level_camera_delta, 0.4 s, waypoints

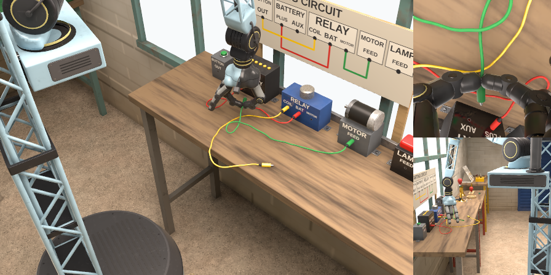R 45 1051 1345, -3 100 3, -95 -4 31, 0, tips 0 -13 158, 30 101 173, 0 8 161, -30 101 173. Base. Camera 1114, -5 66 75, 100 7 0

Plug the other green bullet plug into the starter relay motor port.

R565500450507517514500t500515491i500495502m500476483r500496502 B500500501
